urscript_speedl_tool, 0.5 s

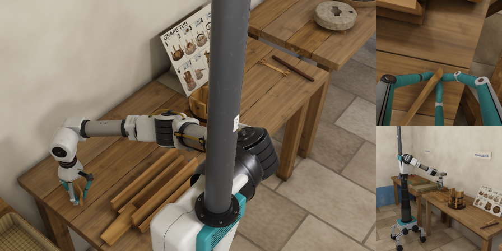R -398 1416 1034, 0 100 0, -85 0 -53, 11, tips 0 -19 199, 8 5 198, -7 4 198. Base. Camera 1459, 0 71 70, 100 0 0

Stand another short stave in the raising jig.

speedl(in_tool([-0.099, -0.002, -0.129, 0.00, 0.00, 0.00]), a=5)
rq_move(236)
set_thumb([0.000, -0.006, 0.001])
set_index([0.001, 0.004, 0.001])
set_middle([0.000, 0.003, 0.000])
set_base([0.000, 0.000, 0.000])
